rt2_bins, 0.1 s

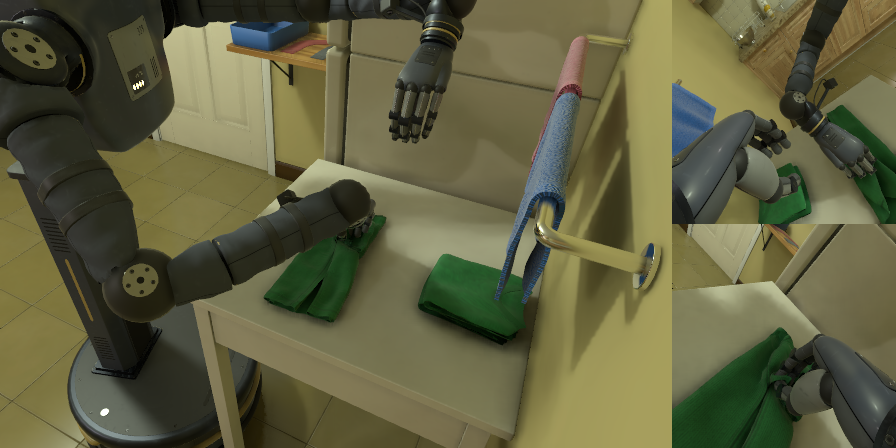R 506 -50 835, 0 16 -99, 0 99 16, 0, tips 16 45 121, 20 59 124, 5 59 124, -13 57 122, -27 59 109. L 597 -44 1076, -4 -8 -100, 31 95 -9, 35, tips 15 -22 124, 21 -72 126, 4 -72 125, -12 -73 122, -27 -75 110. Base. Camera 571 -769 1422, -9 79 -61, 99 14 4

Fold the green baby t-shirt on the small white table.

0 128 128 127 127 128 124 255 128 128 128 128 128 128 128 128 128 128 128 128 128 128 128 128 128 128 128 128 128 161 128 128 128 128 128 128 128 128 128 128 128 128 128 128 128 128 128 128
